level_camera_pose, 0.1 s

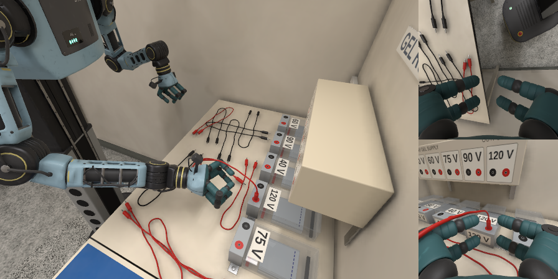R 67 455 370, 99 11 -7, -7 -2 -100, 24, tips 19 -20 109, 19 20 109, -19 20 109, -19 -21 109. L -161 448 821, 21 97 -12, -81 24 54, 24, tips 19 20 109, 19 -20 109, -19 -20 109, -19 21 109. Base. Camera 580, -1 63 78, 100 2 0
R517614342599511493493498400024t500500500i500500500m500500500r500500500 L460612455521597488419524554024t500500500i500500500m500500500r500500500 B500500500

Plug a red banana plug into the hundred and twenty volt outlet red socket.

R509604343599510493493498400024
